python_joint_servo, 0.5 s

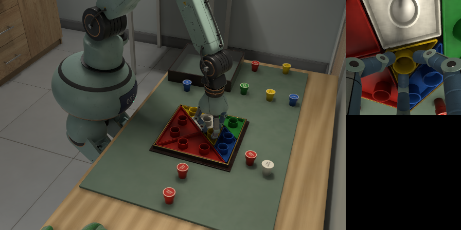R joints 18 30 109 6 32 -24, 424 -146 46, 1 1 -100, 100 0 1, 30, tips 0 -21 146, 21 12 147, -21 12 147. Torso joints 239. Base. Camera 675 -1141 857, -29 75 -59, 93 37 0
arm.servo_j([0.317, 0.520, 1.909, 0.111, 0.553, -0.410])
arm.gripper.move(0.030)
arm.move_thumb(0.000, -0.021, 0.146)
arm.move_index(0.021, 0.012, 0.147)
arm.move_middle(-0.021, 0.012, 0.147)
torso.move(0.239)
base.move(0.000, 0.000, 0.000)

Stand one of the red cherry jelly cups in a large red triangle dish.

arm.servo_j([0.223, 0.435, 1.935, 0.071, 0.610, -0.327])
arm.gripper.move(0.047)
arm.move_thumb(0.000, -0.031, 0.147)
arm.move_index(0.027, 0.015, 0.147)
arm.move_middle(-0.027, 0.016, 0.147)
